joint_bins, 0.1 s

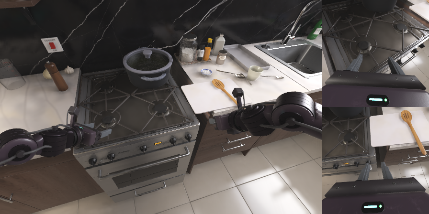R joints 71 73 -77 125 -52 -29 115, 523 -222 1014, 62 16 -76, 24 -97 0, 34. L joints 87 84 -113 124 -16 -23 89, 514 255 967, 70 -26 -66, -35 -94 0, 76. Torso joints 774. Base. Head 0 46. Camera 139 1 1486, 69 0 -72, 0 -100 0

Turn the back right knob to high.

128 127 128 127 128 128 128 79 128 127 128 127 128 128 128 176 128 127 128 128 128 128
